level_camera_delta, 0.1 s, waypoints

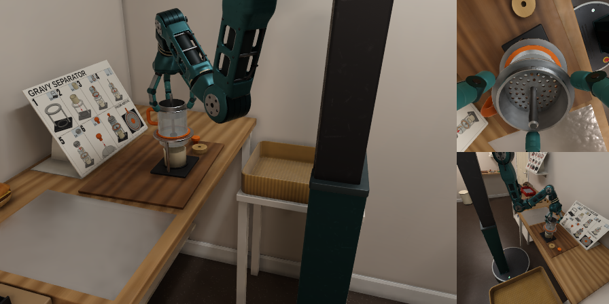R -165 365 1078, 0 100 0, 30 -1 -95, 92, tips 0 -55 152, 47 27 152, -47 27 152. Base. Camera 589, 0 44 90, 100 -1 0

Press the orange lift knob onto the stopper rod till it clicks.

R500500500501500501499t500500500i500500500m499501500 B499500500
